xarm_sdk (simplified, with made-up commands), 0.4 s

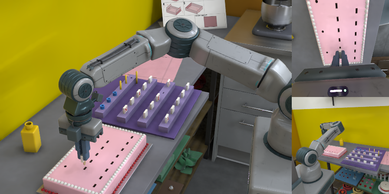R 628 212 100, 0 -1 -100, -99 12 0, 7. Base. Camera 218 1014 804, 24 -83 -50, -96 -27 0
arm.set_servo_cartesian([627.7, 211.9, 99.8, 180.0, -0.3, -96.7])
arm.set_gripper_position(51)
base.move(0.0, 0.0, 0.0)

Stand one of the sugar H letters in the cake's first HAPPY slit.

arm.set_servo_cartesian([627.8, 211.8, 71.7, 180.0, -0.3, -96.8])
arm.set_gripper_position(30)
